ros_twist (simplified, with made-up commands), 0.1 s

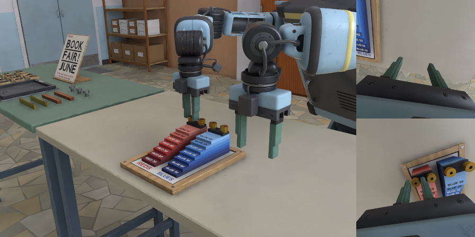R 583 -35 96, 0 -2 -100, -23 97 -2, 26. L 600 311 136, 1 -1 -100, -33 94 -1, 66. Base. Camera 994 852 434, -36 -87 -33, -92 40 -5

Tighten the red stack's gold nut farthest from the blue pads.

right_twist: {linear: {x: 0.007, y: -0.005, z: -0.007}, angular: {x: -0.02, y: 0.01, z: 0.33}}
right_gripper: {position: 0.026}
left_twist: {linear: {x: 0.000, y: 0.000, z: 0.000}, angular: {x: 0.00, y: 0.00, z: 0.00}}
left_gripper: {position: 0.066}
cmd_vel: {linear: {x: 0.000, y: 0.000}, angular: {z: 0.00}}
